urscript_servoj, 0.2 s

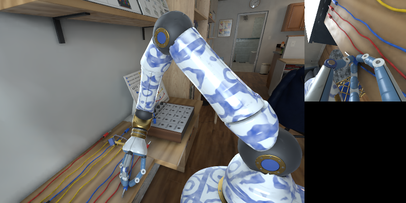R joints -5 37 -15 120 58 64 20, 405 116 15, -17 69 -70, 19 -68 -71, 12, tips 0 -14 146, 14 4 146, -13 4 146. Torso joints 523. Base. Camera 120 356 459, 53 -76 -39, -83 -56 -4
servoj([-0.0798, 0.6521, -0.2664, 2.0937, 1.0139, 1.1226, 0.3432])
rq_move(234)
set_thumb([0.000, -0.014, 0.146])
set_index([0.014, 0.004, 0.146])
set_middle([-0.013, 0.004, 0.146])
set_torso([0.523])
set_base([0.000, 0.000, 0.0000])

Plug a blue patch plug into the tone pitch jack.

servoj([-0.0817, 0.6492, -0.2654, 2.0962, 1.0140, 1.1213, 0.3456])
rq_move(255)
set_thumb([0.000, -0.011, 0.145])
set_index([0.007, 0.004, 0.144])
set_middle([-0.008, 0.005, 0.145])
set_base([0.000, 0.000, -0.0002])
